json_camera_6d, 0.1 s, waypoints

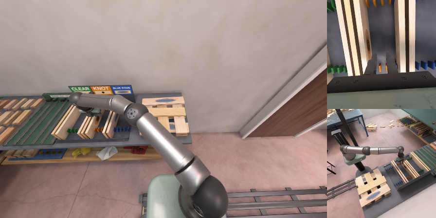R -463 44 785, -6 43 90, 100 1 6, 21. Base. Camera 739, 0 -67 -74
{"arm": {"position": [-0.463, 0.044, 0.785], "rotation": [-0.023, -0.904, 0.427, 0.998, 0.006, 0.065], "gripper": 0.021}, "base": [0.000, 0.000, 0.000]}

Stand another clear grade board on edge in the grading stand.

{"arm": {"position": [-0.459, 0.043, 0.785], "rotation": [-0.002, -0.908, 0.419, 0.998, 0.027, 0.063], "gripper": 0.061}, "base": [0.000, 0.000, 0.000]}
